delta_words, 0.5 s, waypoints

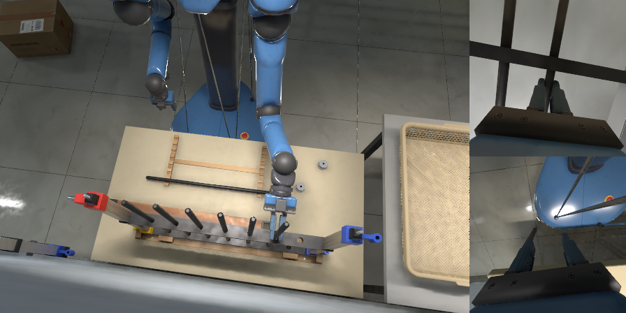R -331 1372 730, 1 100 7, 100 -1 -5, 54. L 110 1053 116, -13 28 -95, 99 0 -13, 15. Base. Camera 2010, -1 94 33, 100 2 0

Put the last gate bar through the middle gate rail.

R up 1 L away 4 tipaway 0 open 15 B500500500
